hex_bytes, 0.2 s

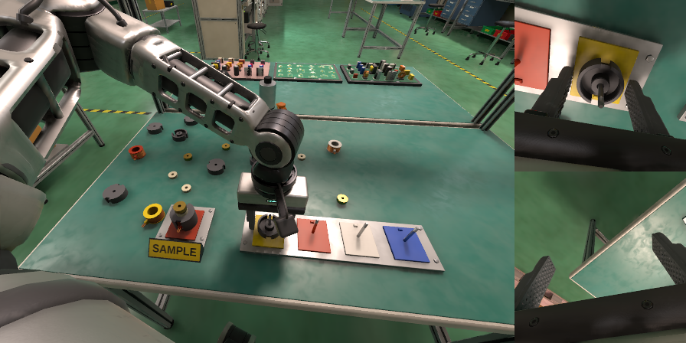R 469 120 -60, -1 100 0, -82 -1 58, 110. L 25 371 226, 0 100 0, -100 0 9, 60. Base. Head 24 45. Camera 401, 0 70 71, 100 0 0

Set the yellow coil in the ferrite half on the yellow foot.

800800800800800800000801800781800800800753800800800800800
